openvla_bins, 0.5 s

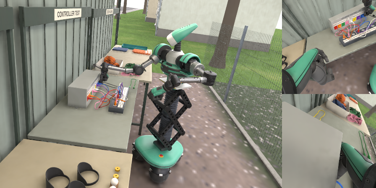R -400 -108 2230, -33 91 27, 11 -25 96, 1, tips 14 36 105, 18 60 108, 7 45 63, -10 43 56, -22 42 50. L 95 43 1590, -12 77 62, 99 12 4, 12, tips 17 -28 106, 17 -66 108, 7 -44 74, -9 -40 66, -21 -39 60. Base. Camera 1646, 13 -92 -36

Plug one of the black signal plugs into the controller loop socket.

134 129 130 128 128 128 24 127 117 131 125 140 131 128 128 129 128 127 129 128 127 129 128 128 128 128 128 128 32 128 128 128 128 128 128 128 128 128 128 128 128 128 128 128 129 128 128
